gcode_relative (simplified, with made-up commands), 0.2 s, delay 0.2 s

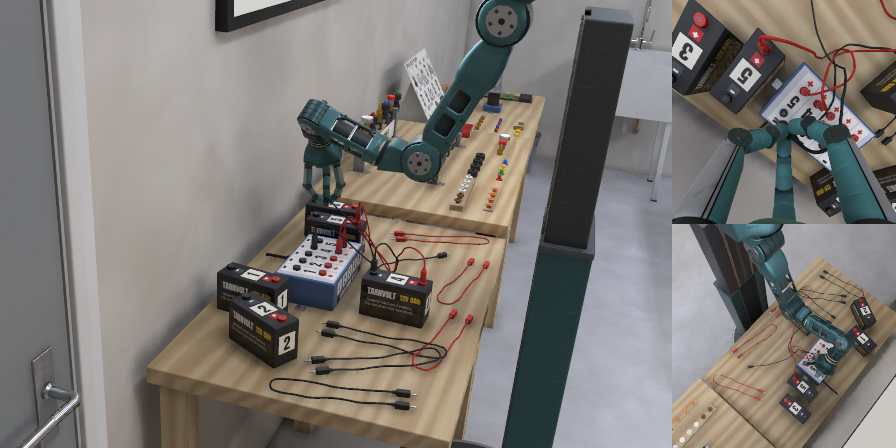R 458 -94 193, -11 -9 -99, -20 98 -7, 4, tips 0 -3 150, 12 7 151, -12 7 152. Base. Camera -56 1632 888, 25 -89 -39, -95 -30 6

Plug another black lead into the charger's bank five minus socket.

G91 G1 X-0.1 Y-5.7 Z-17.0 A13.6 B2.6 C-1.4 S0.0
